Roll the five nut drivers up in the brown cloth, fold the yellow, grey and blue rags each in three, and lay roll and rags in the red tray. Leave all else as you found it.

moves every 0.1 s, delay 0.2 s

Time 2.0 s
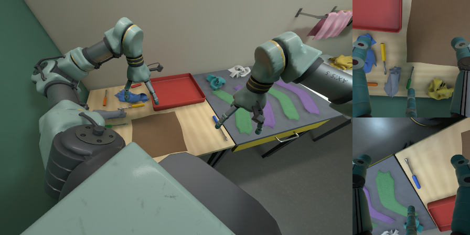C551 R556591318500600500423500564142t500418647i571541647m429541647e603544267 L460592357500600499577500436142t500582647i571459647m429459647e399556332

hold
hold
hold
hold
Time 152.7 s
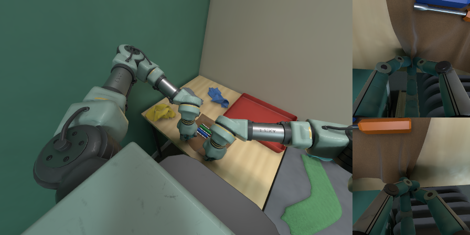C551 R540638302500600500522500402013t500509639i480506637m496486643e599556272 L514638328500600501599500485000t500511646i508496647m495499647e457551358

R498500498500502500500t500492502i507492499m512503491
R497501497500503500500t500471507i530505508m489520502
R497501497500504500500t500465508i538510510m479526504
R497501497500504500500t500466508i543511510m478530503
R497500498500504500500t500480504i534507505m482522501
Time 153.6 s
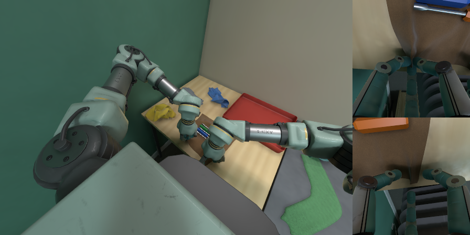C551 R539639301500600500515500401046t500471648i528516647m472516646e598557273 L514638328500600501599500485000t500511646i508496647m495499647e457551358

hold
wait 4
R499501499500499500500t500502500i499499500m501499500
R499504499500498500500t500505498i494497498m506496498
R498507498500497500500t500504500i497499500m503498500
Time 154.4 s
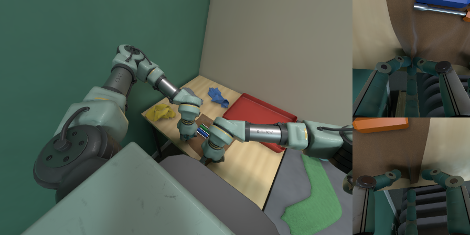C551 R539639301500600500515499401043t500471647i526515646m475515647e598557273 L514638328500600501599500485000t500511646i508496647m495499647e457551358

R499507498t500503499i497499499m503498499
R498507498501497500500t500506499i494496498m507496498
R499507499501497500500t500501500i499499500m501499500
R498507499500497500500t500504499i495497499m505497498
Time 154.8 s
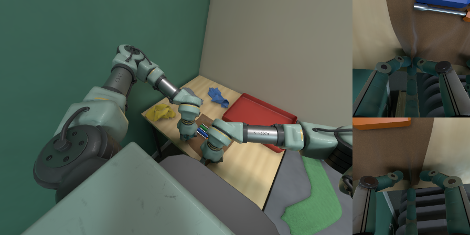C551 R538642301501600499518499402034t500475646i522513646m479512646e598559273 L514638328500600501599500485000t500511646i508496647m495499647e457551358

R499506499500498500500t500497501i503502502m496502502
R499504498
hold
Rt500497501
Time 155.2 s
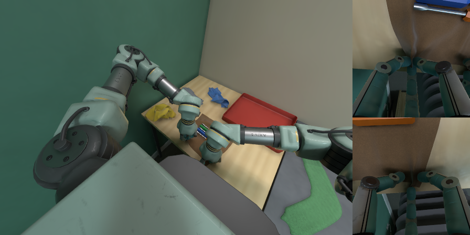C551 R538645301500600500522499402028t500478646i519511646m481511646e597560274 L514638328500600501599500485000t500511646i508496647m495499647e457551358

Rt500497501
Ri503501501
Rt500497502m497502501
Rt500501501i499499501m502499501
Rt500503501i497498501m503498501
Rt500504500m504498500
Rt500505500i496498500m505497500
Rt500505500i495498500m505497500
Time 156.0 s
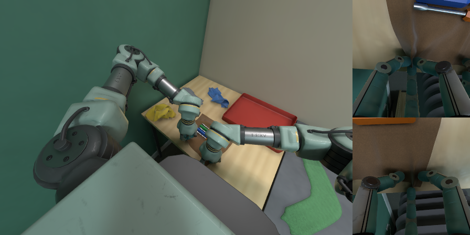C550 R535641303500600500521500402028t500478647i519511647m480511647e594557275 L511635331500600501599500484000t500511646i508496647m495499647e455548361

Rt500505500i496498500m505497500
Rt500505500i496498500m505497500
Rt500505500i496497500m505497500
Rt500505500i496498500m505497500
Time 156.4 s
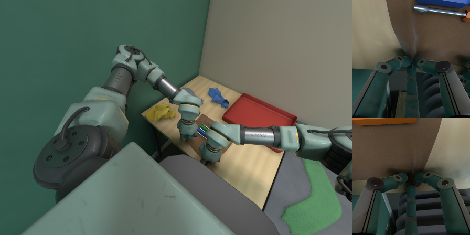C550 R535641303500600500521500402017t500484647i514509646m485508647e594557275 L511635331500600501599500484000t500511646i508496647m495499647e455548361

Rt500505500i496498500m505497500
Rt500505500i496498500m505497500
Rt500505500i496497500m505497500
Rt500506500i495497500m506497500
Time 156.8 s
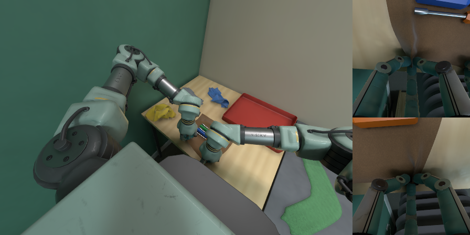C550 R535641303500600500521500402007t500489647i511507647m490505647e594557275 L511635331500600501599500484000t500511646i508496647m495499647e455548361

Rt500501499i494497499m507496499
Rt500503498i497498498m504498498
Rt500509496i491495495m509495494
Rt500513494i487493492m514492491
Rt500515493i484491491m517490490
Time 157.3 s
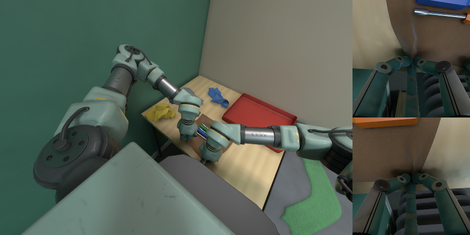C550 R535641303500600500521500402005t500489648i510505648m492504649e594557275 L511635331500600501599500484000t500511646i508496647m495499647e455548361

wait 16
R502500498500499500500
R503496499
R503493499500499500500
R503490500500499500500
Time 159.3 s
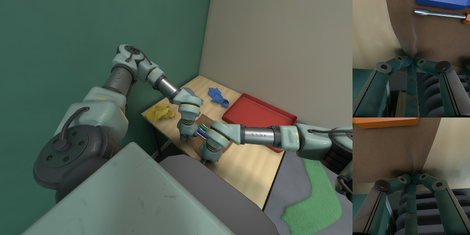C550 R535641303500600500521500402003t500491648i509505648m492505648e594557275 L511635331500600501599500484000t500511646i508496647m495499647e455548361

R502488500500498500500
R502488500
R502488500
R502490500500499500500
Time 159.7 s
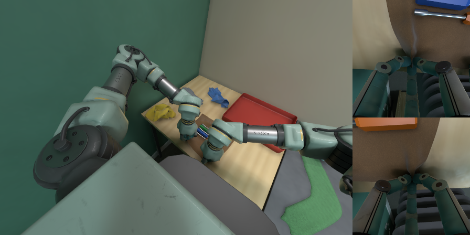C551 R538641301500600500524500403003t500492648i510506648m493506648e598558273 L514638328500600501599500485000t500511646i508496647m495499647e457551358

hold
hold
hold
R502494500 L501494500500501500500
